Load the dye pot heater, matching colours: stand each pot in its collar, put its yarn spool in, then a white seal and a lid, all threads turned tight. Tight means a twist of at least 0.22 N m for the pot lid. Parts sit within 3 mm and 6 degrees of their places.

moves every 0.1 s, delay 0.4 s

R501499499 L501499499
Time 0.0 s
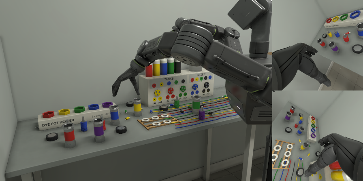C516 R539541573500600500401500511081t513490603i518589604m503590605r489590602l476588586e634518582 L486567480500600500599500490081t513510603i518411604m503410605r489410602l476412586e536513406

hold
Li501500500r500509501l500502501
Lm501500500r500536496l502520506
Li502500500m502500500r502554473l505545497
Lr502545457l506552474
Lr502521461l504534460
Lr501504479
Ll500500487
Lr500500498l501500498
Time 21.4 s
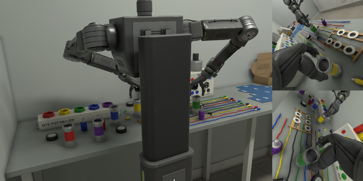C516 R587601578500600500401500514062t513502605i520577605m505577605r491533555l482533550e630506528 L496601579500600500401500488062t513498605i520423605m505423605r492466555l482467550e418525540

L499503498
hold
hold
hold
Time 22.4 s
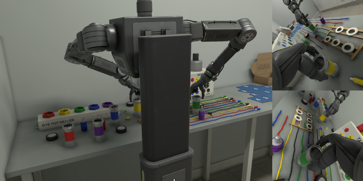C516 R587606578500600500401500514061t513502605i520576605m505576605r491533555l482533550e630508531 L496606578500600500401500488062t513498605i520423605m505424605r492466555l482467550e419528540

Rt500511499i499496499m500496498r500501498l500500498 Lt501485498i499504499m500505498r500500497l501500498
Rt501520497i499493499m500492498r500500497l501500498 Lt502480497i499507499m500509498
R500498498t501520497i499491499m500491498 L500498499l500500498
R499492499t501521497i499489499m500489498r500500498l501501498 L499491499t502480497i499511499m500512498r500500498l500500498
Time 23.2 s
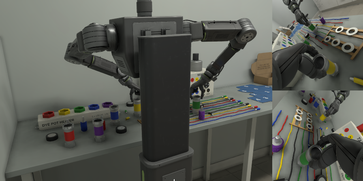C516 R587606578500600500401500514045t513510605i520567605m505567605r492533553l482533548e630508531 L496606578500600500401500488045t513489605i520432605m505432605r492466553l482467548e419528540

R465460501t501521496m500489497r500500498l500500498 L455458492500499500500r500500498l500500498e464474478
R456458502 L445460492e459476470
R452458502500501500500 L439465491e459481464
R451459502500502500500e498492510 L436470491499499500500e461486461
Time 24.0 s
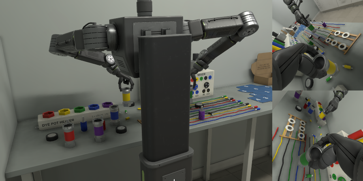C516 R575589579500600500401500515045t513510605i520567606m505567605r492533549l482533544e630500528 L480588576500600501401500487045t513489605i520432605m505432606r492467549l482467544e402516529

R473480500 L429496490r499499499l500499499e481502462
R484488500r500501499l500501499 L429498490e484500464
L429500490500499501500e488503469
L429502490e491503474
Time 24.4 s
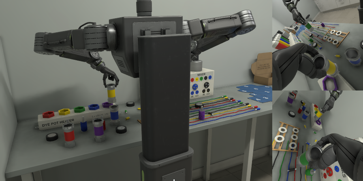C516 R559576580501600500401501517045t513510605i520567606m505567605r492534548l482534544e629499532 L458580573500600500401500486045t513489605i520432605m505432606r492466548l482466543e391513514

L429503489499499501500e493502478
Rr499501500 L429504489499499500500e495502483
L430505490e497503488
L432505491500499500500e499503494
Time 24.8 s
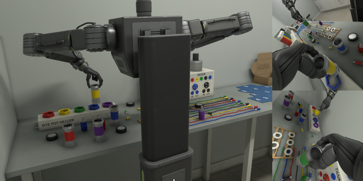C516 R550570580500600500402500518045t513510604i520567606m505567605r492535547l482535543e628500536 L432579569500600501401500485045t512490605i520432605m505432606r491465547l482465542e385514501

L437506491500499501500
L449507492
L464509494
L480506496
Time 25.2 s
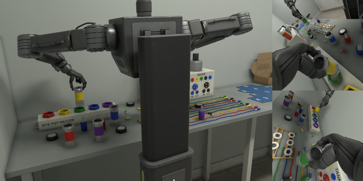C516 R550570580500600500402500518045t513510604i520567606m505567605r492535547l482535543e628500536 L411581566500600500401500484045t512490605i520432605m505432606r491465547l482465542e383515494

hold
hold
hold
hold
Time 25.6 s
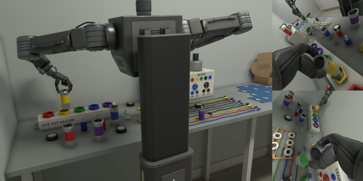C516 R549570580500600500402500518045t513510604i520567606m505567605r491536547l482535543e628499537 L390584563500600500401500483045t512490605i520432605m505432606r491465547l482465542e383516494

hold
hold
L501498499
Lt502479496r500499500
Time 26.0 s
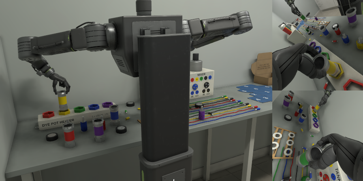C516 R550570580500600500402500518045t513510604i520567606m505567605r491536547l482535543e628499537 L388585562500600500401500483045t512490605i520432605m505432606r491465547l482465542e383517494

hold
L501498498
hold
hold
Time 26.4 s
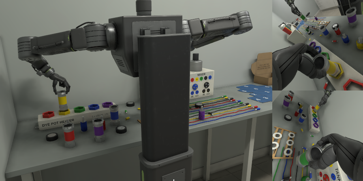C516 R550570580500600500402500518045t513510604i520567606m505567605r491536547l482535543e628499537 L388585562500600500401500483045t512490605i520432605m505432606r491465547l482465542e383517494

hold
L501499498501499500500
L501500497502499500500
L501502497
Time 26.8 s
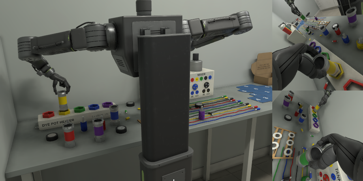C516 R550570580500600500402500518045t513510604i520567606m505567605r491536547l482535543e628499537 L388585562500600500401500483045t513490605i520432605m505433606r491464547l482465542e383517494

L501504498
L501505499
L501505499
L501505499
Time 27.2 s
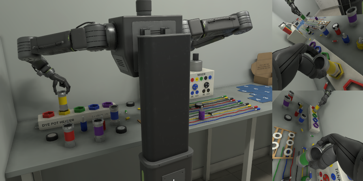C516 R550570580500600500402500518045t513510604i520567606m505567605r491536547l482535543e628499537 L388585562500600501402500482045t513490605i520432605m505433606r491464547l482465542e383517494

L500504498
L500504498
L500505498
L501505498
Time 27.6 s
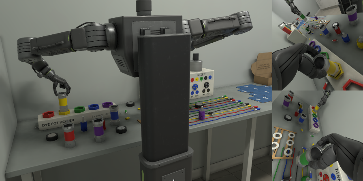C516 R550570580500600500402500518045t513510604i520567606m505567605r491536547l482535543e628499537 L388587562500600501402500482045t513490605i520432605m505433606r491464547l482465542e383518494

L501505499
hold
hold
hold
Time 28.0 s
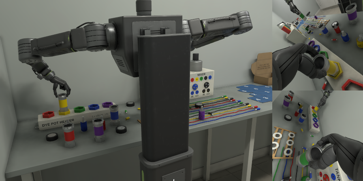C516 R550570580500600500402500518045t513510604i520567606m505567605r491536547l482535543e628499537 L388590562500600501402500482045t513490605i520432605m505433606r491464547l482465542e384519494

hold
L500500498t501489499i500505500m500506499
Lt500499500i500501500m500501500
Lt500501500i500499500m500499500
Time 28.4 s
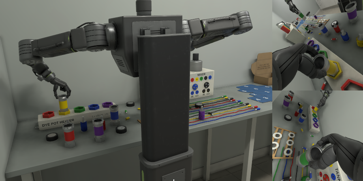C516 R550570580500600500402500518045t513510604i520567606m505567605r491536547l482535543e628499537 L388591562500600501402500482045t513490605i520432605m505433605r491464547l482465542e384520495

Lt500501500i500498500m500498500
Lt500501500i500497500m500498500
Lt500502500i500497500m500497500
Lt501508500i500493500m500493500r500500502l500501503
Lt500507500r500501503
Lt500504500r500502506l500502505
Ll500501503
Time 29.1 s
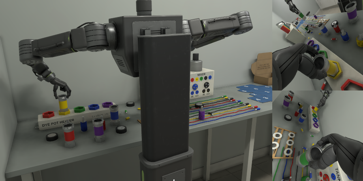C516 R550570580500600500402500518045t513510604i520567606m505567605r491536547l482535543e628499537 L388591562500600502402500482049t512492605i520431606m505431606r491464547l482465542e384520495

R496498500500501500500 L501495499r500500503
R488498503500502500500 L501487498r500500502l501500501
R475498509500503500500 L503481492500498500500r500500502l501500501
R460499514500505500500 L505479483500497500500l501500501
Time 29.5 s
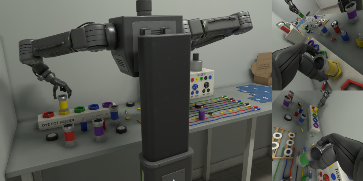C516 R550570580500600500402500518045t513510604i520567606m505567605r491536547l482535543e628499537 L388591562500600501402500482063t513499605i520424606m505424606r492465550l482466546e384520495

R447499518501506500500 L510484469500494500500l500500501e491486462
R438500519501507501500 L515492454500492500500r500500501l500500502e492487447
R434499519501508501500 L519501442500489499500e495490437
R432498517501508501500 L522506436500488499500
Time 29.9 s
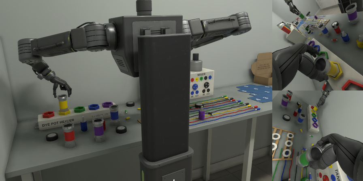C516 R546570581500600500402500520045t513509604i520567606m505567605r491536547l482535543e628501541 L388588561500600502402500482063t513499605i520423606m505424606r492466554l482467548e383519493

R431499514501508500500 L523509434500488499500
R431499512501508501500 L523510434499488499500
R431500510501508501500 L523512434499489499500
R431501508501509501500e433525545 L523513434499488499500
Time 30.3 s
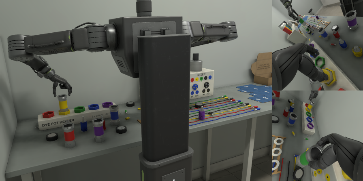C516 R527571588500600499404501527045t513510604i520567606m505567605r491536547l482535543e619511561 L393585549498600502404499473063t513499605i520423606m505423606r492466555l482467550e381514477

R430502504501509500500e429522540 L523515434499489499500
R430503501501509500500e427520533 L523516435499488499500
R430503498501508500500e426518526 L522517437500489499500
R431504496501508501500e425517518 L521517440500489499500
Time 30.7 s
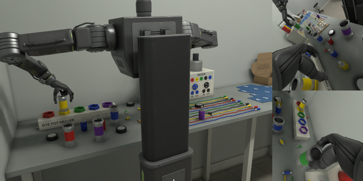C516 R504571592500600499407501536045t513510604i520567606m505567605r491536547l482535543e601522580 L401588528499600501408499460063t513499605i520423606m505423606r492466556l482467550e384512454

R431504493501508501500e425514512 L519515448500491499500
R432506491501508501500 L516512460499493500500
R432506488501508501500 L511508474499495500500e513496483
R433507485501508500500e426501496 L506504486e508500493
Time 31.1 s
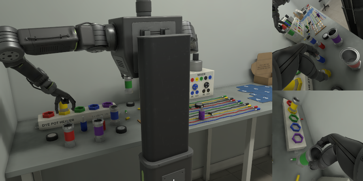C516 R480573592501600499411501545045t513510604i520567606m505567605r491536547l482535543e576529592 L409594506499600501415500448063t513499605i520423606m505423606r492466556l482467550e393508436

R434508482501508500500e426494492
R435508480501508500500e426487488
R436508478501508501500e429490481
R437508475501508501500e431495473
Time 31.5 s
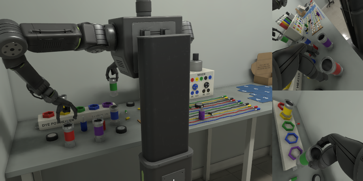C516 R457575589500600500415500553045t513510604i520567606m505567605r491536547l482535543e551534594 L414599492499600500420500440063t513499605i520423606m505423606r492466556l482467550e400504426

R440509474501507501500e434501466
R443510473501507501500e438504460
R451511476501506501500e448505460
R463510480500505501500e461503466
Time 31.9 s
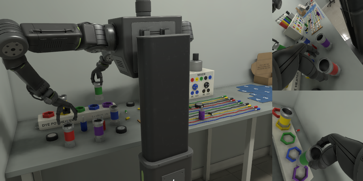C516 R437578584501600500420501560045t513510604i520567606m505567605r491536547l482535543e526531589 L415599490500600500421500439063t513499605i520423606m505423606r492466556l482467550e401504425

R477507487
R490502493
hold
hold
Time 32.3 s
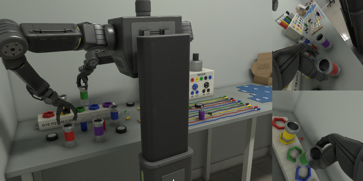C516 R414583574501600500426500567045t513510604i520567606m505567605r491536547l482535543e506532577 L415599490500600500421500439063t513499605i520423606m505423606r492466556l482467550e401504425

hold
hold
hold
hold
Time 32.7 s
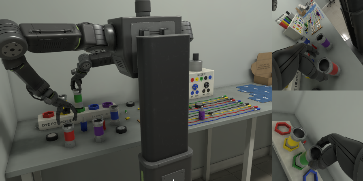C516 R408585570500600500428500569045t513510604i520567606m505567605r491536547l482535543e500533571 L415599490500600500421500439063t513499605i520423606m505423606r492466556l482467550e401504425

R503498500
R504498500 L503499500
hold
hold
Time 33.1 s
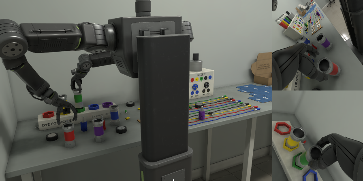C516 R408585570500600500428500569045t513510604i520567606m505567605r491536547l482535543e500533571 L415599490500600500421500439063t513499605i520423606m505423606r492466556l482467550e401504425

hold
hold
R501498500 L501500499
R500498500500500501500 L501502500
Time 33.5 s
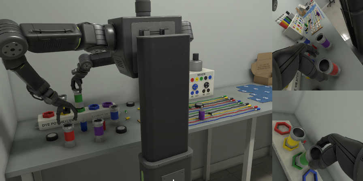C516 R408585570500600500428500569045t513510604i520567606m505567605r491536547l482535543e500533571 L415599490500600500421500439063t513499605i520423606m505423606r492466556l482467550e401504425

R500500500 L501504500500501500500
R500502500499499501500 L502506500
R501503499 L502506500
R502503499 L502506499
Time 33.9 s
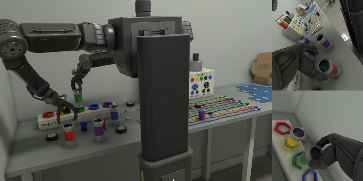C516 R408585570500600500428500569045t513510604i520567606m505567605r491536547l482535543e500533571 L415599490500600500421500439063t513499605i520423606m505423606r492466556l482467550e401504425

R502503499 L501506499
R502503499 L502507499
R502503499 L502507500
R502503499 L501506500
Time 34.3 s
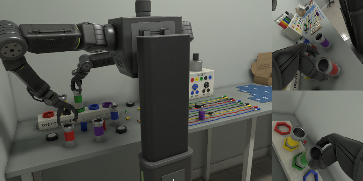C516 R408586570499600499427500569045t513510604i520567606m505567605r491536547l482535543e500533571 L415601491500600500420500440063t513499605i520423606m505423606r492466556l482467550e400505427

R502503499 L501505499
R502504499 L502505499
R502504499 L502505499
R502504500 L502504500
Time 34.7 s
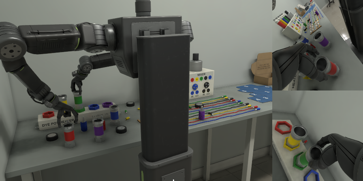C516 R408588570499600499427500568045t513510604i520567606m505567605r491536547l482535543e500534570 L415603490500600500420500440063t513499605i520423606m505423606r492466556l482467550e398506428

hold
hold
R501498499 L501500499
hold
